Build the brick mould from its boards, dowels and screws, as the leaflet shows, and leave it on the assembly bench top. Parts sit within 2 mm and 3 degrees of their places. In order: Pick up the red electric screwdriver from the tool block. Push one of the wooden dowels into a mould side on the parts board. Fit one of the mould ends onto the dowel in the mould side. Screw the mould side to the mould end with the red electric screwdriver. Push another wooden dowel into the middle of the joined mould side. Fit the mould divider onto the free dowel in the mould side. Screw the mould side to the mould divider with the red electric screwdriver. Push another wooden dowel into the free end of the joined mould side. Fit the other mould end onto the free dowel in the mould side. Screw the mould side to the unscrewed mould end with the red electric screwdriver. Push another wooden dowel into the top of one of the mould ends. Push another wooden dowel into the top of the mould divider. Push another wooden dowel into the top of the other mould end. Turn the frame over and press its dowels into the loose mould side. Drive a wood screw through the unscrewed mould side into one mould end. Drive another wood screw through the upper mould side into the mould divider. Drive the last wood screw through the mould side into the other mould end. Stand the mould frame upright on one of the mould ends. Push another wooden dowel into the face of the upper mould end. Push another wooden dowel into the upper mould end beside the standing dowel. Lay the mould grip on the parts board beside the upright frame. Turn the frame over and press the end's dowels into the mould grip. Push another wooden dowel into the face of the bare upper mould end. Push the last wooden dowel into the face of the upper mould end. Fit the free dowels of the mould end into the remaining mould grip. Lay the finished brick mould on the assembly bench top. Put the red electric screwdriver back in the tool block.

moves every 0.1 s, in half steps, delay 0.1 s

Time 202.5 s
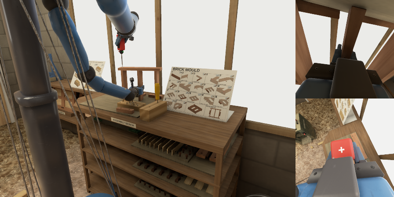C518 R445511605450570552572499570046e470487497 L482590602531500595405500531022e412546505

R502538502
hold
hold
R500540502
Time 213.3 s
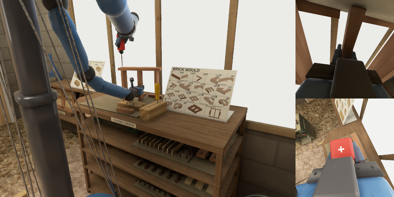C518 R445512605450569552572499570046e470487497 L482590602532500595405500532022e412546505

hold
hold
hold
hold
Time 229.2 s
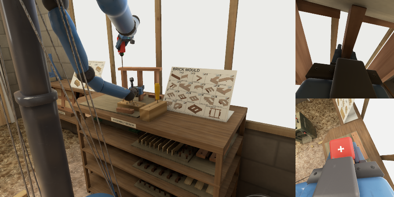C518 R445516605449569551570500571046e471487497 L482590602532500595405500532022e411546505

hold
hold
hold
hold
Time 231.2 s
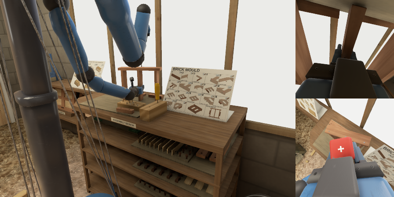C518 R488511564490574567599501515046e481525470 L481587602531501595405503531022e408547502

R583512412498524500500 L456430503488480452500
R583518412498522500500 L450440503489476446500
R582522414498520500500 L454452504492478451500
R584522416498520498500 L458460505495480456500
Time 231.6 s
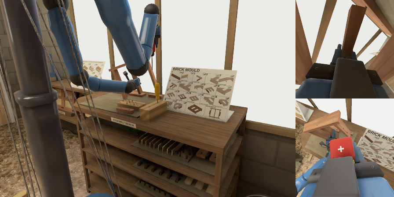C518 R506515546501575567600501497046e486532459 L471575603515502599410541513022e403548498

R586522416498520498500 L460466506497480456500
R584522416500520500500 L458470505497480456500
R582522414500520500500 L456474505499480457500
R582522414500520498500 L454476502502478455500
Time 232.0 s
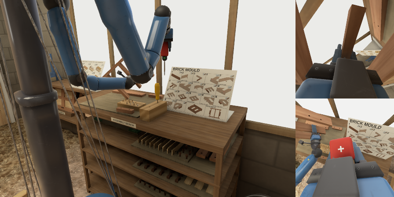C518 R525521528511575565598501482046e490538446 L462569605500501600429571499022e402548497

R582522415500520498500 L456478503502478455500
R582522415500520498500 L456478505504478454500
R582520415500520498500 L456480505508478455500
R582520414502520498500 L454480504509478457500
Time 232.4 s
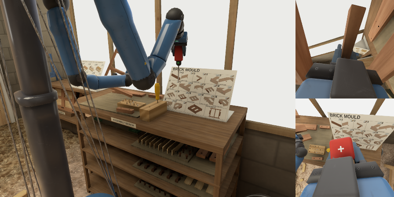C518 R544526510522574563595500468046e492541435 L452566606484501599463592493022e402548497

R582520415502520498500 L456480503509478459500
R556514441502514498500 L469484501506486473500
R522504474500506500500 L488492499502494492500
R501498494 L497496497
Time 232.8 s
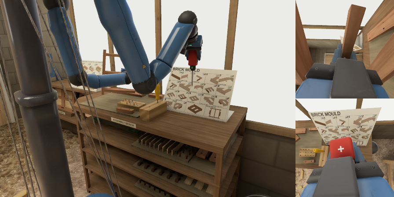C518 R556529498528573562591500458046e493543429 L446563607473502596486599494022e402548498

hold
hold
hold
hold
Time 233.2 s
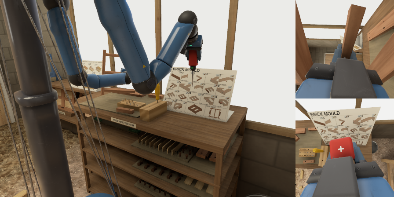C518 R556529498528574562591500458046e493543429 L446564607473502596485599494022e402548498

L501494496
R499496496
hold
L498496498
hold
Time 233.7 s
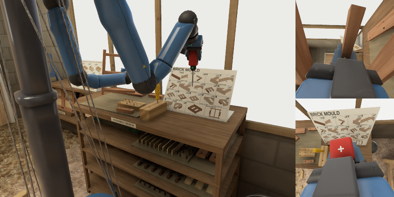C518 R556529498528574562591500458046e493543429 L446563607473502596485599494022e402548498

R509500486500502498500 L495494497503498497500
R541510454502510498500 L478486499506490481500
R570518425504516499500 L463482502512482466500
R580520413504520499500 L457480501515480460500
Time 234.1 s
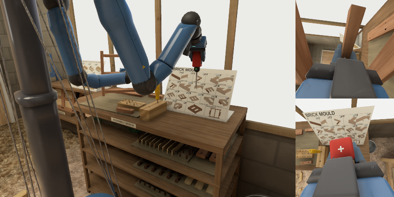C518 R564531490533572561588500453046e493543425 L441562607466502594502600499022e403548499

R578520417502520498500 L457480501517480461500
R567516429502516498500 L457480501516478463500
R549510445502512498500 L456480503518478463500
R525504471 L456480503523478462500
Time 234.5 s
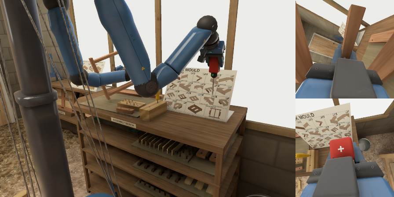C518 R579536474540571558582501442046e496543420 L432558607452502588533593516022e404548500

L454480502525478462500
L454484502525478462500
L455490500527478463500
L457496499528478465500
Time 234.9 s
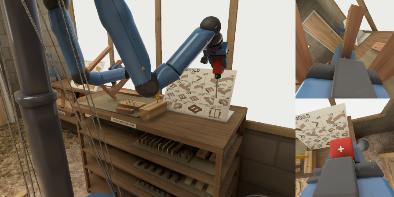C518 R580536474541571558581500442046e496543420 L422556608438502578555572542022e405547503

L457504499528480467500
L459512499529480470500
L459520501529480471500
L459526501531480472500
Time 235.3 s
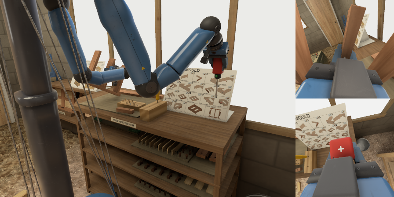C518 R580536473541571558581500442046e496543420 L413559609427501568562543566022e407546507

L457536499533478470500
L453548500540476468500
L453554500539476470500
L472548498525486481500
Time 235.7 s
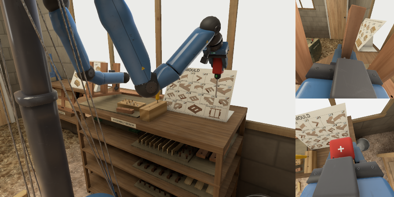C518 R580536473541571558581500442046e496543420 L403570609416501554554506584022e410544514

L490536498508494492500
L498524498
L499512496
L499504496
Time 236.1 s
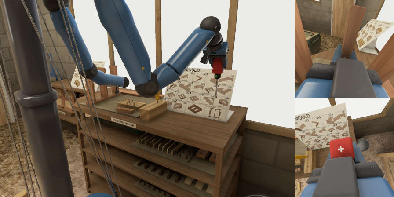C518 R580536474541571558581500442046e496543420 L402577609414502552552501586022e411543518

hold
hold
hold
hold
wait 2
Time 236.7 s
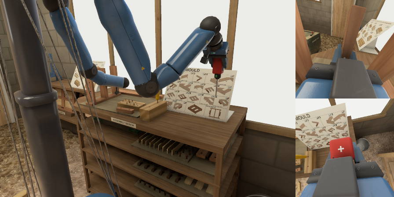C518 R580536473541571558581500442046e496543420 L402577609414502552552500586022e411543518

L500500500500500500528
hold
hold
L503500497
L524500483
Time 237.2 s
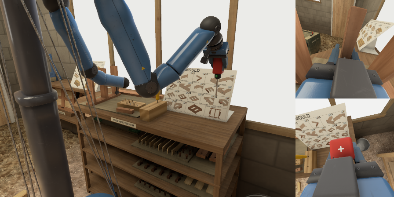C518 R580536473541571558581500442046e496543420 L402577609414502552552500586049e412542518

L548500467
L562500458498500498500
L567502455495502495469
L564510450486506487500
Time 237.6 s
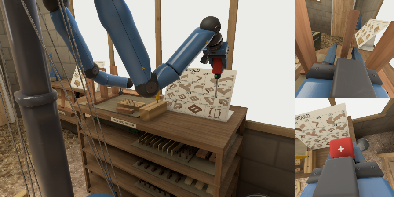C518 R580536473541571558581500442046e496543420 L413577602415503552552500585050e416542515

L559520445478510477500
L553526444474512470500
L551528444470514467500
L554530442469516465500
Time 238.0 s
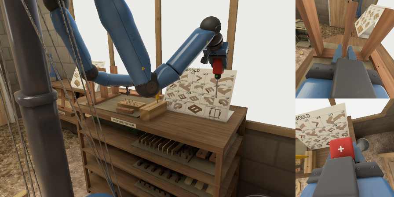C518 R580536473541571558581500442046e496543420 L426582590422527556559504581019e412545506

L556530442469516465500
L556530442471516465500
L556528441471516465500
L553526444472516467500
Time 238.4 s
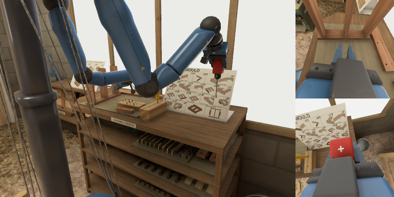C518 R580536473541571558581500442046e496543420 L439588577441559555570504571019e407547499

L548526451476516470500
L532538466484510480500
L516546483492506490500
L506532493497502495500
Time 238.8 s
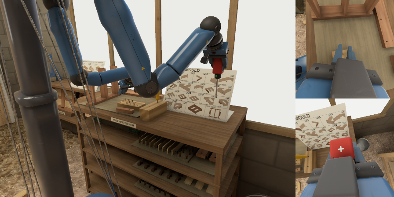C518 R580536473541571558581500442046e496543420 L448595568458576550577501564019e404548497

hold
hold
hold
hold
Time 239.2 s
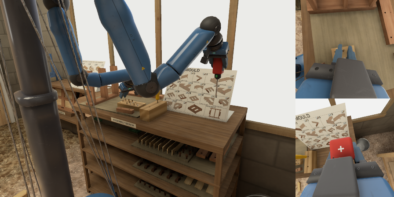C518 R580536473541571558581500442046e496543420 L448598567459577550577500563019e404548497

L498500500
hold
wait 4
L499498504
hold
